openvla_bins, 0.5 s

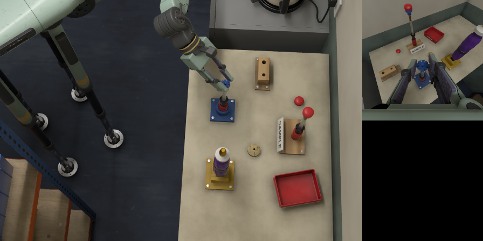R 125 -115 1639, 63 62 46, -58 78 -25, 28. Base. Camera 1753, -3 -33 -94

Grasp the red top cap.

128 129 129 128 128 126 99 128 128 128
